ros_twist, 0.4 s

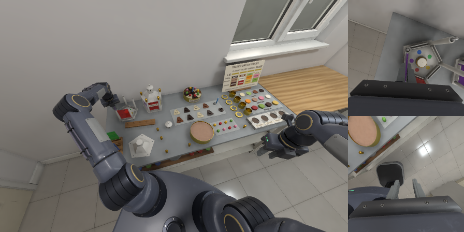R 301 -308 314, 0 0 -100, 0 -100 0, 35. L 525 612 111, 12 13 -98, 70 -72 -1, 3. Base. Head 14 52. Camera 45 19 788, 60 15 -79, 24 -97 0

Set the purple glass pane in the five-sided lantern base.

right_twist: {linear: {x: 0.000, y: 0.000, z: 0.000}, angular: {x: 0.00, y: 0.00, z: 0.00}}
right_gripper: {position: 0.035}
left_twist: {linear: {x: 0.000, y: 0.000, z: -0.001}, angular: {x: 0.00, y: 0.00, z: 0.00}}
left_gripper: {position: 0.024}
cmd_vel: {linear: {x: 0.000, y: 0.000}, angular: {z: 0.000}}
head: {pan: 0.00, tilt: 0.00}
